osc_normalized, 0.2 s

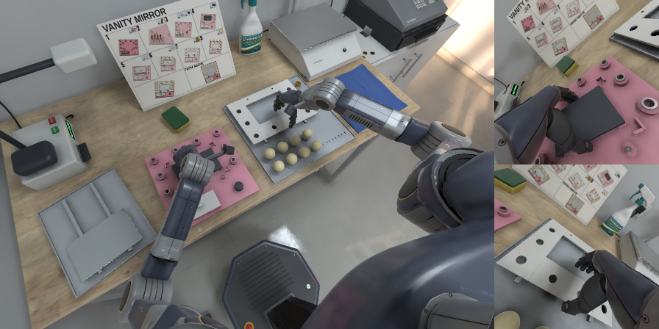R 536 -283 938, 0 4 -100, 100 2 0, 75, tips 15 2 125, 21 92 125, 4 92 125, -13 93 121, -27 93 108. L 519 80 906, 2 -1 -100, -100 -2 -2, 87, tips 15 5 124, 24 -98 125, 6 -98 126, -10 -43 56, -22 -42 51. Base. Camera 153 118 1611, 37 -24 -90, -49 -87 3

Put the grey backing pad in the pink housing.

[0.000, 0.000, 0.000, 0.000, 0.000, 0.000, -0.56, 0.000, 0.000, 0.000, 0.000, 0.000, 0.000, 0.000, 0.000, 0.000, 0.000, 0.000, 0.000, 0.000, 0.000, 0.000, 0.000, 0.000, 0.000, 0.000, 0.000, 0.000, -0.92, 0.002, 0.019, -0.001, 0.001, -0.020, -0.004, 0.000, -0.020, -0.003, 0.000, 0.000, 0.000, 0.000, 0.000, 0.000, 0.000, 0.000, 0.000]
